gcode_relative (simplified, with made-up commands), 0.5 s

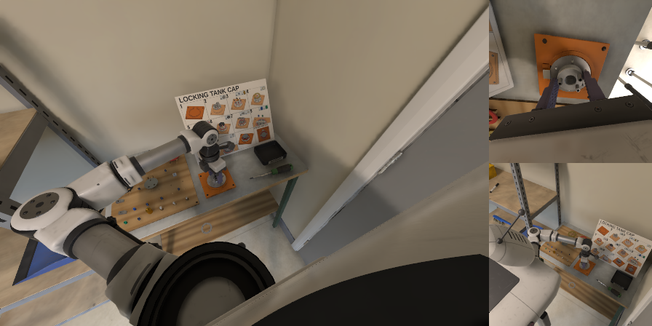R 650 -85 842, -1 0 -100, -94 -35 1, 48. Base. Camera 241 -32 1394, 59 -27 -76, -41 -91 0

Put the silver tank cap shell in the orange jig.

G91 G1 X-0.4 Y-0.1 Z-3.2 A0.0 B0.0 C0.0 S63.2
